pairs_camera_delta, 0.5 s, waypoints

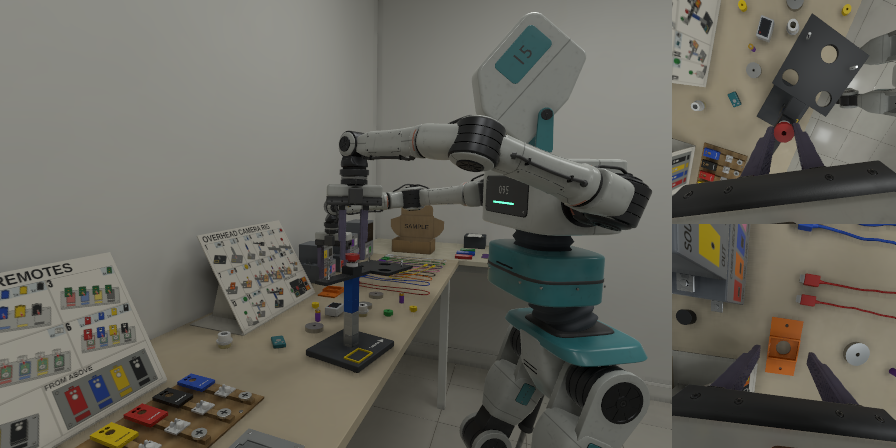R -9 194 1458, 0 99 12, 92 5 -40, 86. L 39 73 946, -2 100 8, 100 2 7, 34. Base. Camera 429, 0 -99 -12

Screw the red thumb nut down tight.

R: position x=+0 y=+0 z=+0 grip=-1 | L: position x=+0 y=+1 z=+0 rotation rx=-1.7 ry=+60.6 rz=+4.7 grip=-34 | base forward=+0 left=+0 turn_left=+0.0
